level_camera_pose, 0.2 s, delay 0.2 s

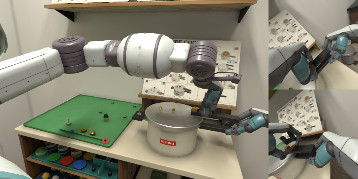R 359 346 589, -78 57 27, 33 0 95, 11, tips 24 36 153, 23 80 154, 9 55 78. L 284 300 615, 1 100 5, -60 5 -80, 10, tips 24 -37 132, 26 -79 134, 9 -55 78. Base. Camera 455, 0 32 95, 100 -1 0
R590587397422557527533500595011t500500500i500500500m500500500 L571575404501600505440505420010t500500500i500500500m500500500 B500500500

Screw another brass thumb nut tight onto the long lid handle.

R590587397422557527533500595000t503531489i505471489 L571575404501600505440505420016t500503501i499493501m500501514
